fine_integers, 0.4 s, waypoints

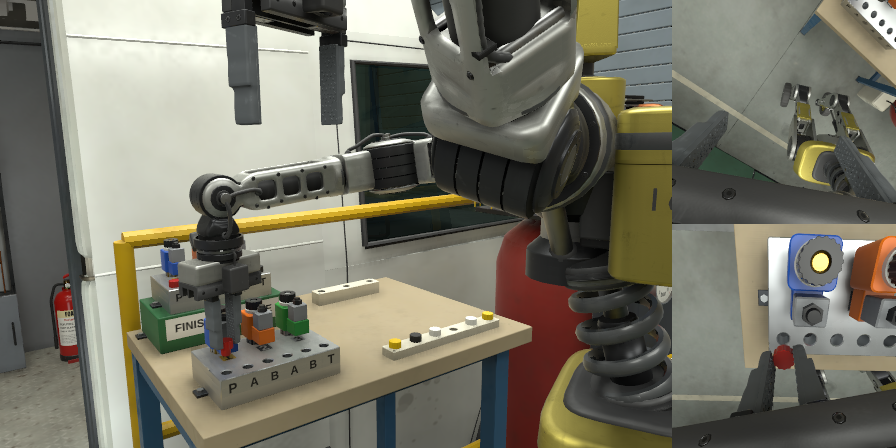R 476 116 101, 0 0 -100, -16 -99 0, 20. L 225 257 412, 0 0 -100, 0 -100 0, 110. Base. Camera -66 637 391, 54 -82 -17, -84 -55 -2
47605,11629,10100,-31304,2485,45,1997,22515,25697,41191,31410,16,11,11000,0,0,0

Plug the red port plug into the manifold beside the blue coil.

47750,11596,8849,-31308,2471,26,32,22511,25709,41192,31406,16,14,11000,-2,4,1
